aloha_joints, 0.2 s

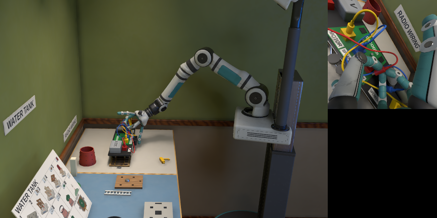R joints 7 53 94 117 38 -49, 799 46 112, 73 46 -51, 48 -87 -10, 11, tips 0 -13 131, 111 -36 130, 8 11 132, -7 11 131, -114 -37 128. Torso joints 707. Base. Camera 165 1856 902, 21 -92 -33, -97 -23 3
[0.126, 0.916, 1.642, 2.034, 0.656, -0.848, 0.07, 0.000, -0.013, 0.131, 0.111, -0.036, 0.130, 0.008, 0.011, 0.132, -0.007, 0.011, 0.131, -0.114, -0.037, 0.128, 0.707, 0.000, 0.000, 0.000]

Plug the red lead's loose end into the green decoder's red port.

[0.136, 0.944, 1.582, 1.893, 0.708, -0.773, 0.00, 0.000, -0.009, 0.128, 0.111, -0.036, 0.129, 0.005, 0.007, 0.128, -0.005, 0.008, 0.130, -0.117, -0.038, 0.124, 0.707, 0.000, 0.000, 0.000]
